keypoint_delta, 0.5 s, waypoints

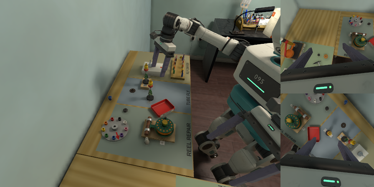R 89 507 727, -18 98 -7, -38 -1 92, 92. L 233 457 209, -61 79 -8, -12 0 99, 128. Base. Camera 729, -1 69 73, 100 2 0

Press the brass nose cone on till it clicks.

R538491508488492455461495521 L500500500500501504501500495 B500500500
